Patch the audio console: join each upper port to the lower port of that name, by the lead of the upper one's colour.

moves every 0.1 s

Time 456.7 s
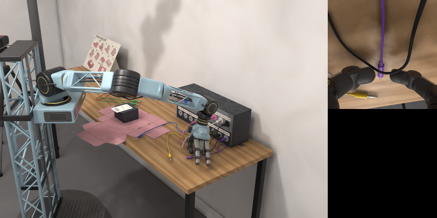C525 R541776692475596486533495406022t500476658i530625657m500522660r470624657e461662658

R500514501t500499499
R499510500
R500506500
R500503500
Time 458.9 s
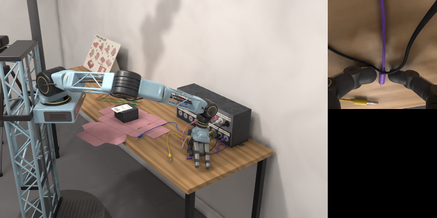C525 R540779692475596486532495405017t500479659i530625657m500519660r470624657e462663659

R500501500t500504499
Rt500505499m500494500
Rm500495500
Rt500505499m500495500
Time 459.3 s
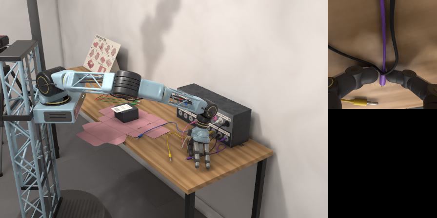C525 R540779692475596486532495405010t500482659i530625657m500515661r470624657e462664659

R500501500t500501498m500498499
Rt500505496i500498502m500492496r500497503
Rt500509494i500494505m500486492r500495505
Rt500512493i500491508m500482490r500493506
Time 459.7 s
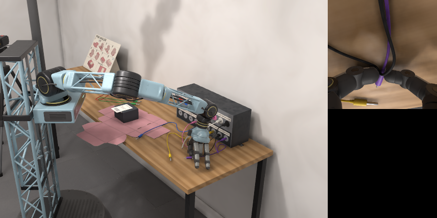C525 R540779692475596486532495405007t500483658i530624658m500512660r470623658e462664659

Ri500492507r500492506
R500499500i500492506r500492506
R500497500t500511494i500492506r500492506
R500494500i500492506r500492505
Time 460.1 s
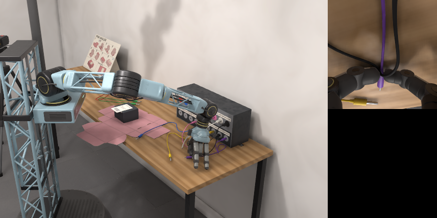C525 R540779692476596486532494405004t500484658i530615665m500511660r470614665e462663659

R500491501m500483490r500492505e497498497
R500487500r500492505
R499482500t500511493r500492505
R499479500r500492505
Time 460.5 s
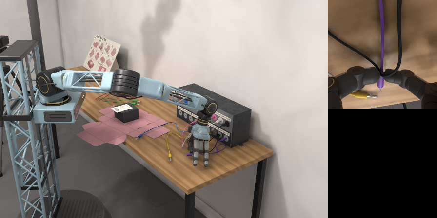C525 R541775692476596486532494405004t500484658i530609670m500511660r470605671e461661658

R500481501
R500487500
R500494500
Re499502498
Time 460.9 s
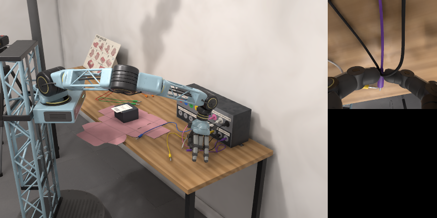C525 R540768692475596486532494405004t500484658i530609670m500511660r470598675e460657658

hold
R500500500
hold
R498500500
R496501498
